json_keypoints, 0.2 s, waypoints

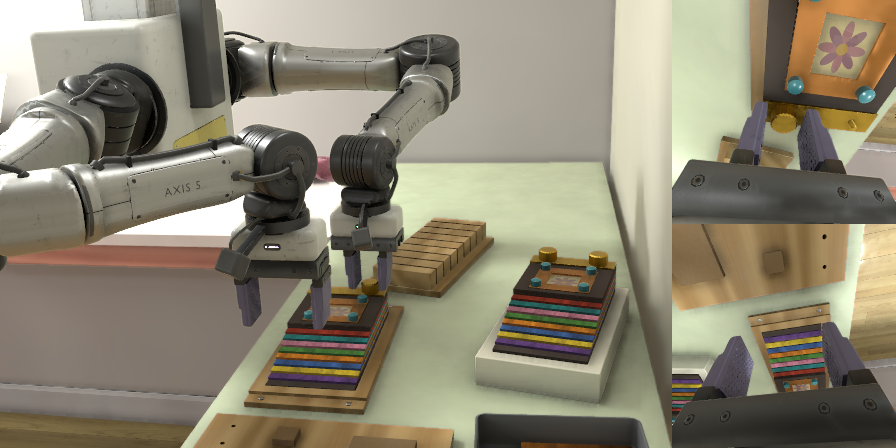R 327 -373 144, 0 0 -100, -100 0 0, 70. L 361 -85 72, 0 0 -100, -100 4 0, 34. Base. Camera 610 -1207 524, -24 92 -30, 97 23 -6
{"right": {"points": [327.3, -373.8, 264.4, 372.5, -373.3, 144.4, 282.2, -373.5, 144.4]}, "left": {"points": [361.3, -85.7, 192.1, 334.5, -84.1, 72.1, 388.0, -86.4, 72.1]}, "base": [0.0, 0.0, 0.000]}

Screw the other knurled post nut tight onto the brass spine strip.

{"right": {"points": [327.2, -373.9, 264.6, 372.4, -373.5, 144.7, 282.0, -373.6, 144.6]}, "left": {"points": [361.3, -85.7, 199.6, 331.6, -88.3, 79.6, 390.9, -82.2, 79.6]}}
